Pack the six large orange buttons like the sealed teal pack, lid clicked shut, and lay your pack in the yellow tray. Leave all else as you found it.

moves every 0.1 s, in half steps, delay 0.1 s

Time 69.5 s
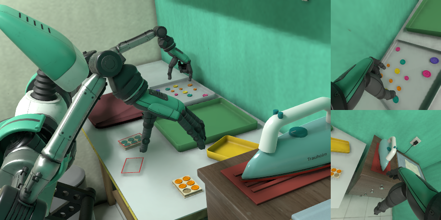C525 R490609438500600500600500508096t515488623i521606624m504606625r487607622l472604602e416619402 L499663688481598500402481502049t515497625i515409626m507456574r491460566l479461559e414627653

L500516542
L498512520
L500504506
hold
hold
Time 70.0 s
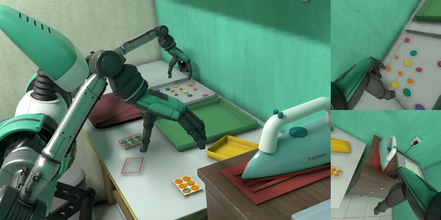C525 R490609438500600500600500508096t515488623i521606624m504606625r487607622l472604602e416619402 L499665696481598501402481501049t515497625i515409626m507456574r491460566l479461559e417627652

hold
hold
L502512499
L503524497
L501528497
L497524499
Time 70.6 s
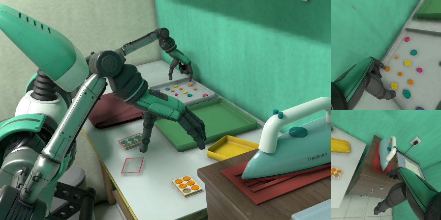C525 R490609438500600500600500508096t515488623i521606624m504606625r487607622l472604602e416619402 L500670695480598501402480501049t515497625i515409626m507456574r491460566l479461559e417628652

L487514492
L473504482
L466500480498498501500
L468500482
L481502490
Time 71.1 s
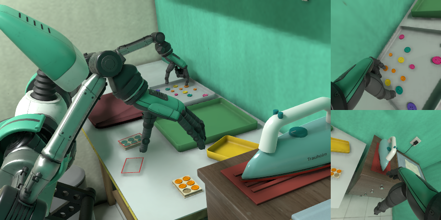C525 R490609438500600500600500508096t515488623i521606624m504606625r487607622l472604602e416619402 L493671692481598500402481500050t515497625i515409626m507456574r491460566l479461559e406629655

hold
Li500501500
hold
L502498499t500499500i500502498
L506482500t500496495i500507489
L513468500501500497500t500490488i501512482
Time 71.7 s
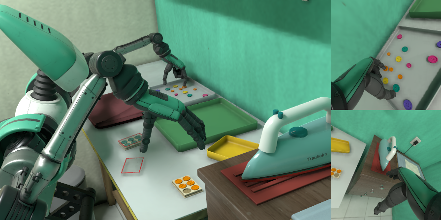C525 R490609438500600500600500508096t515488623i521606624m504606625r487607622l472604602e416619402 L493671691481598500402481500048t515497624i515411624m507456574r491460566l479461559e406629655

L523472500502500487500t500489483i501510485
L532488501501500478500t500490486i501510492
L533508503500500475500t501490492i501508498
L530522502498500477500t501491497i501505499
L520530502500500487500t501496499i501503500
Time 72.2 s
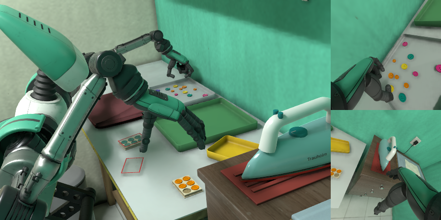C525 R490609438500600500600500508096t515488623i521606624m504606625r487607622l472604602e416619402 L501668691496600500400496500023t516480607i517428608m507456574r491460566l479461559e406629655

L511530500i500501500
L504520499t500500501
Lt500499500
Lt500499500i500502500
Lt500497499i501504499m500500497r500500498l500500498
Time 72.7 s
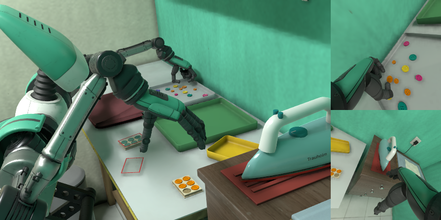C525 R490609438500600500600500508096t515488623i521606624m504606625r487607622l472604602e416619402 L503673691499600500400499500019t517477607i517430607m507456574r491460566l479461559e406630655

L498502501t500499500i500500501m499500500r499500500l500500501
L498512501i500499500l500500501
L498524501r500500501
L500530500
L500526500
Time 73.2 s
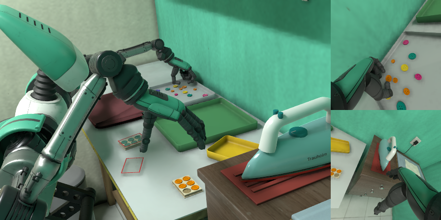C525 R490609438500600500600500508096t515488623i521606624m504606625r487607622l472604602e416619402 L503677692499600500400499500017t517475606i517431607m506457574r490460566l479461560e405631655

L500514500m501500500
hold
hold
Lt501495500i500504501
hold
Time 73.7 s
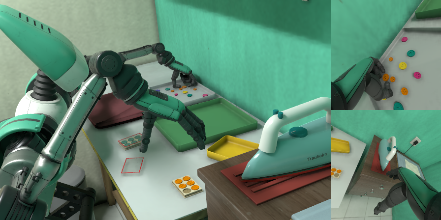C525 R490609438500600500600500508096t515488623i521606624m504606625r487607622l472604602e416619402 L503679692499600500400499500016t517475606i517431607m507456574r490460566l479461560e405632655

Li500504501
Lt500498500i500505500
Lt500499500i501505500
Lt500499500i501505500
Lt500501499i500501499
